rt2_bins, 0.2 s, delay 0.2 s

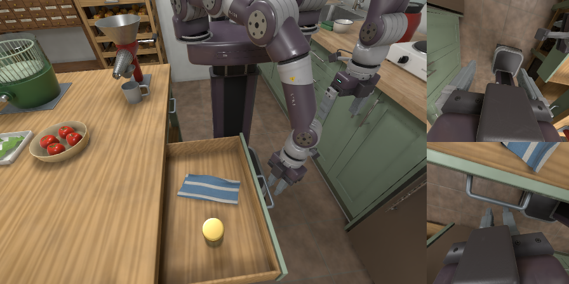R 490 15 813, 9 -21 -97, -91 -42 1, 24. L 370 218 1000, 1 -1 -100, 5 -100 1, 94. Camera 799 -201 1381, -69 6 -72, 12 99 -4

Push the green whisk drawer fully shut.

0 128 101 128 125 125 128 190 128 130 128 128 129 132 0
